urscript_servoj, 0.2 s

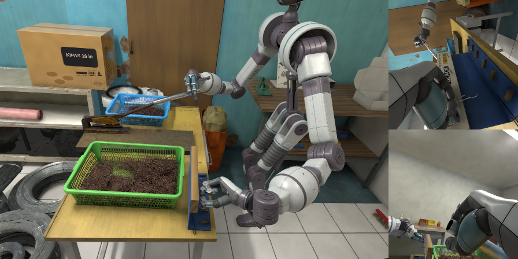R joints 30 20 -28 112 -78 48 139, 530 125 292, -11 87 -48, 36 48 80, 25, tips 21 35 153, 30 80 154, 6 81 154. L joints 2 38 38 80 112 -78 -153, 527 672 126, 92 -5 -39, 0 99 -11, 0, tips 24 -43 133, 28 -68 135, 9 -56 80. Torso joints 534. Base. Camera 634 1310 816, -8 -85 -53, -100 5 8
servoj([0.5265, 0.3459, -0.4915, 1.9461, -1.3605, 0.8371, 2.4332]) # right
rq_move(201) # right
set_thumb([0.021, 0.035, 0.153]) # right
set_index([0.030, 0.080, 0.154]) # right
set_middle([0.006, 0.081, 0.154]) # right
servoj([0.0429, 0.6655, 0.6594, 1.4019, 1.9539, -1.3582, -2.6684]) # left
rq_move(255) # left
set_thumb([0.024, -0.043, 0.133]) # left
set_index([0.028, -0.068, 0.135]) # left
set_middle([0.009, -0.056, 0.080]) # left
set_torso([0.534])
set_base([0.000, 0.000, 0.0000])

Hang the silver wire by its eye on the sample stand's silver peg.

servoj([0.5330, 0.3502, -0.4947, 1.9462, -1.3646, 0.8400, 2.4424]) # right
rq_move(233) # right
set_thumb([0.021, 0.040, 0.152]) # right
rq_move(247) # left
set_thumb([0.024, -0.039, 0.133]) # left
set_index([0.027, -0.075, 0.135]) # left
set_middle([0.009, -0.055, 0.085]) # left
